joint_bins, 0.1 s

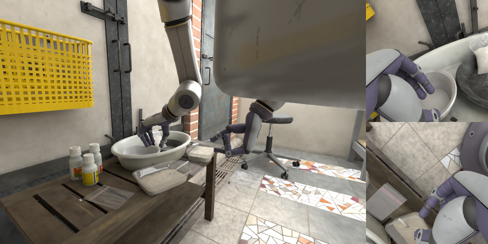R joints -7 83 92 120 13 6, 472 99 568, 42 84 -34, -26 -24 -93, 2, tips 17 33 137, 24 68 138, 6 36 98, -11 31 88. L joints 5 82 76 60 -52 -18, 615 290 537, 30 3 -95, -49 -85 -18, 25, tips 16 -30 137, 24 -72 138, 5 -73 138, -14 -74 134. Camera -32 275 739, 97 -13 -19, -13 -99 1

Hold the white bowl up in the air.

128 128 128 128 128 128 6 128 128 128 128 128 128 128 128 128 128 128 128 128 128 128 128 128 128 62 128 128 128 128 128 128 128 128 128 128 128 128
